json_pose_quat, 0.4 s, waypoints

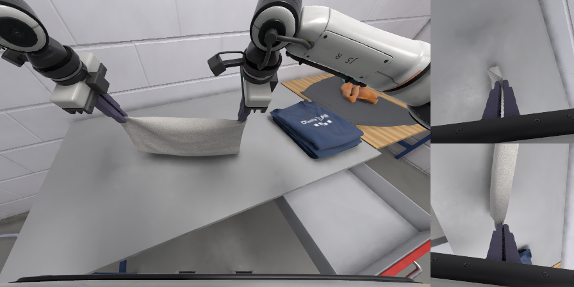R 510 -84 1053, 37 0 -93, 93 1 37, 3. L 507 292 1050, 36 1 -93, 93 1 36, 6. Base. Head 0 48. Camera 149 0 1326, 67 0 -74, 0 -100 0
{"right": {"position": [0.510, -0.084, 1.053], "rotation": [0.133, 0.692, 0.697, 0.133], "gripper": 0.003}, "left": {"position": [0.507, 0.292, 1.050], "rotation": [0.129, 0.691, 0.699, 0.132], "gripper": 0.006}, "base": [0.000, 0.000, 0.000], "head": [0.001, 0.838]}

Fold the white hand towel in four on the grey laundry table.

{"right": {"position": [0.470, -0.084, 1.018], "rotation": [0.106, 0.697, 0.702, 0.107], "gripper": 0.002}, "left": {"position": [0.467, 0.292, 1.016], "rotation": [0.104, 0.695, 0.703, 0.107], "gripper": 0.007}}
